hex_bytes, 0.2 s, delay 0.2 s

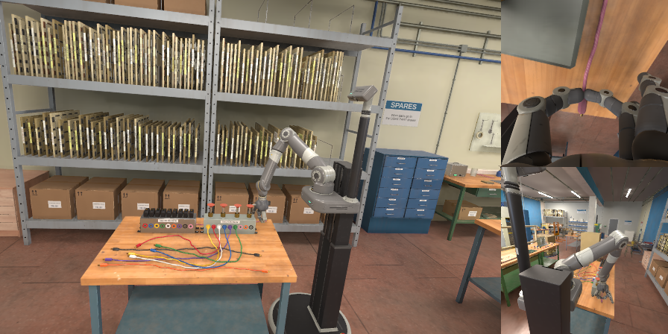R 149 878 1892, 3 100 6, -33 -5 94, 0, tips 0 -13 159, 30 100 174, 0 9 161, -30 102 173. Base. Camera 925, 2 24 97, 100 -8 0

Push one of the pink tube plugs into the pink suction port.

7FC80779A800800800FFF8008008008007E58048008008008007DA80F800800800
